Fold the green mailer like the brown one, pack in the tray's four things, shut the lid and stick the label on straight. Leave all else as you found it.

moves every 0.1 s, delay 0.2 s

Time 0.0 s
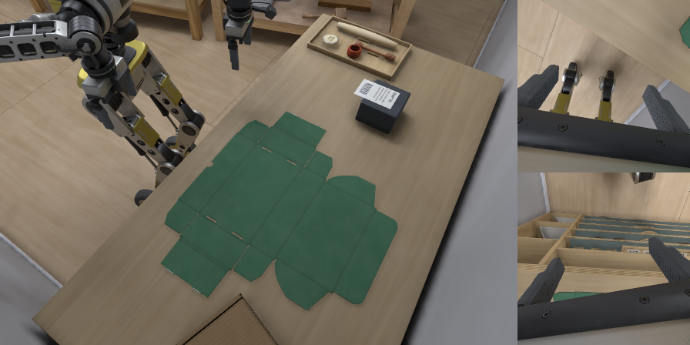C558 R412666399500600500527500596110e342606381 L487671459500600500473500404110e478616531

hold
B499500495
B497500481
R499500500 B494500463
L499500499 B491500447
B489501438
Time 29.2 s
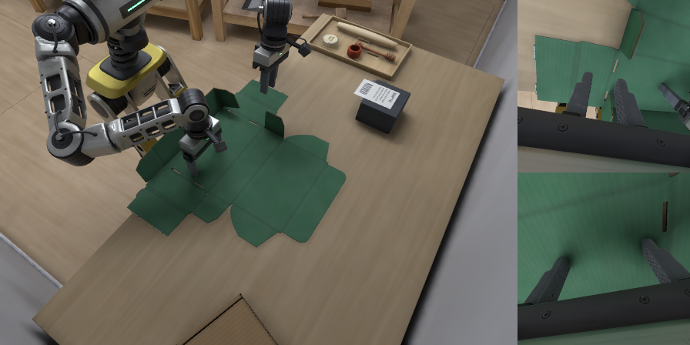C558 R463701384501600499445500416095e395658365 L506674428491599486447483417030e504624507

L494517551493500506500
L495526548493500506500
L496531546492500506500
L496534544492500506500
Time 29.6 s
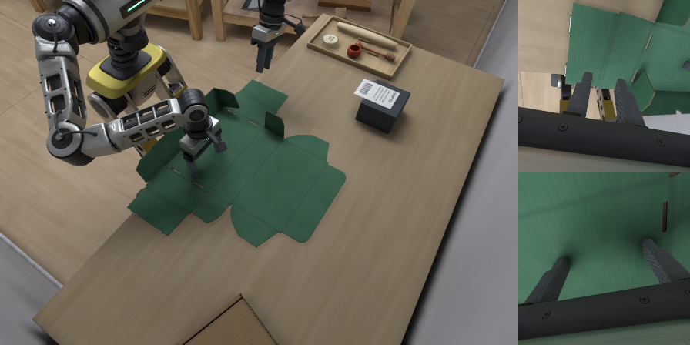C558 R463701384501600499445500416095e395658365 L502678453484595473449469420030e507629536

L496534541493500506500
L496536531495501505500
L497538518496501503500
L498537506e496507507
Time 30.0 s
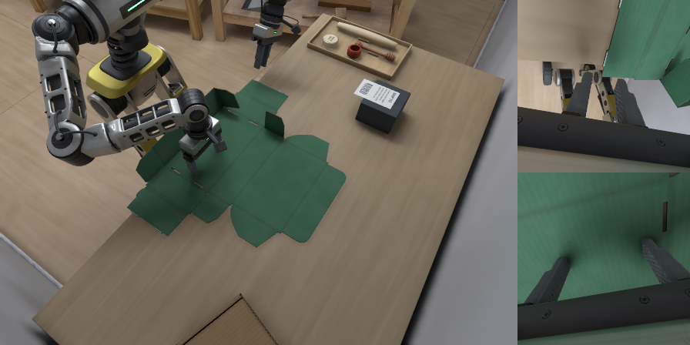C558 R463701384501600499445500416095e395658365 L500692472476590463452456424030e499638561

L498533499
L497522492
L494511489
L494499488
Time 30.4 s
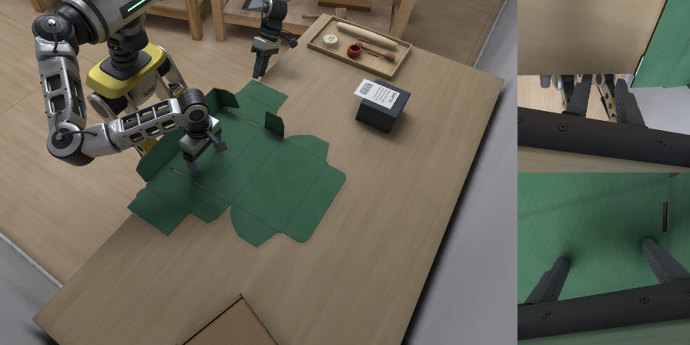C558 R463701384501600499445500416095e395658365 L499707474474588460452453426030e497642565

L495490490500499501500
L497482493499499501500
L496477492498500501500
L495472488498501501500
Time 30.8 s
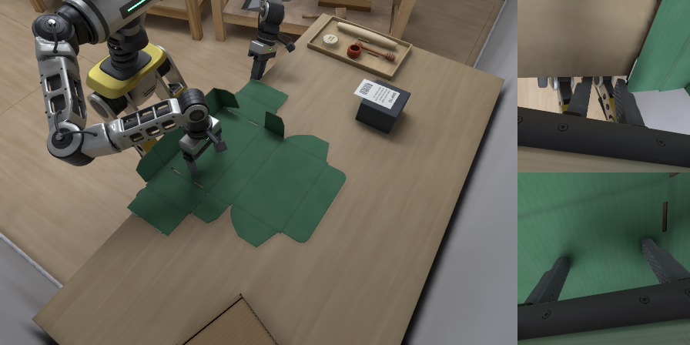C558 R463701384501600499445500416095e395658365 L497705471474588460453453425029e498643562

L495468484498500502500
L497466478497500502500
L499465472497500502500
Re499505501 L498466466499500500500e512486471
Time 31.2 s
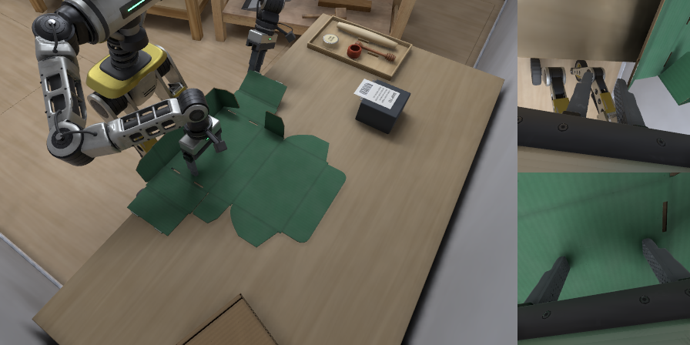C558 R463701384501600499445500416095e395658365 L495695468473587458453450427029e499640561

L495468462502500498500e514482461
L489472462506500497500e513480455
L485476463508499496500e510479452
L483483465508499495500e506480453
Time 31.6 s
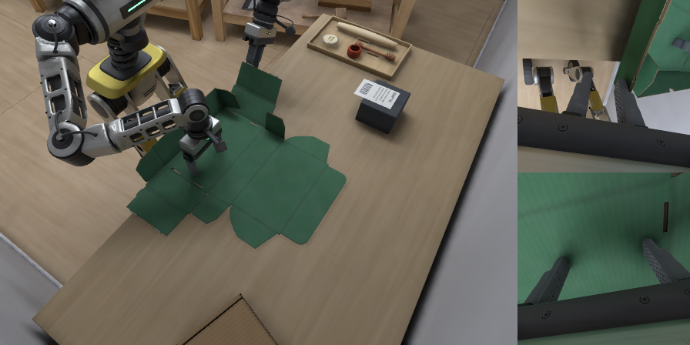C558 R464701384501600499445500416095e395658365 L494680455473587458453450427030e504635550

L484489467507500495500e502482455
L487495472505500496500
L490498477504500497500
L495499487
